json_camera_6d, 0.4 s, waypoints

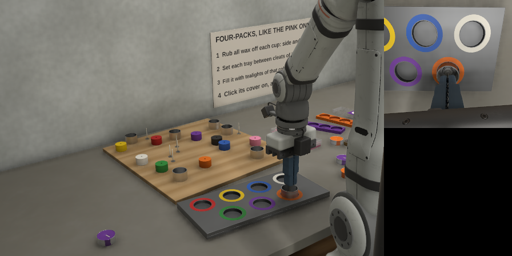R 228 119 1007, 6 94 35, 85 -23 48, 2. Base. Camera 529, -6 -94 -35
{"arm": {"position": [0.228, 0.119, 1.007], "rotation": [-0.531, -0.262, 0.806, 0.845, -0.232, 0.481], "gripper": 0.002}, "base": [0.000, 0.000, 0.000]}

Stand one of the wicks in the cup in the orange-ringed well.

{"arm": {"position": [0.228, 0.123, 1.008], "rotation": [-0.531, -0.264, 0.805, 0.845, -0.232, 0.481], "gripper": 0.004}, "base": [0.000, 0.000, 0.000]}
